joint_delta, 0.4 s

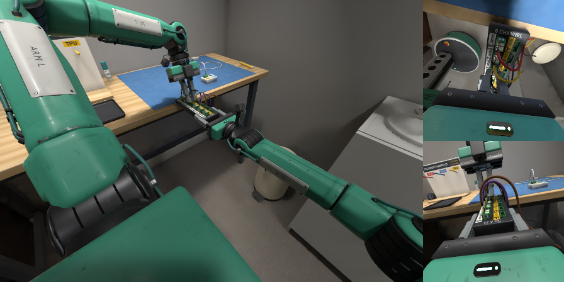R joints 77 -22 -93 68 -106 -4 4, 440 498 865, -1 100 2, 100 1 0, 70. L joints 5 124 -21 96 -35 77 -102, 428 575 904, 0 -36 -93, 100 2 0, 14. Torso joints 412. Camera 108 69 1210, 48 57 -66, 77 -64 0

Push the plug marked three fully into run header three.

R503499500499501499502490 L498490493508491486501486
